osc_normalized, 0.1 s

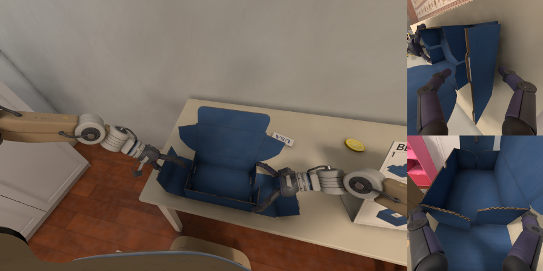R 391 -101 833, -2 88 -47, 100 3 0, 126, tips 0 -92 135, 0 91 136. L 383 196 843, 9 -71 -70, -1 70 -72, 92, tips 0 54 147, 0 -55 147. Base. Camera 120 18 1372, 65 15 -75, 22 -98 0

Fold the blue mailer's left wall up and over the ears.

[0.000, 0.000, 0.000, 0.000, 0.000, 0.000, -1.00, 0.000, 0.000, 0.000, 0.000, 0.000, 0.000, 0.002, -0.041, 0.008, -0.015, -0.006, -0.002, -0.47, 0.000, 0.000, 0.000, 0.000, 0.000, 0.000, 0.000, 0.000, 0.000]
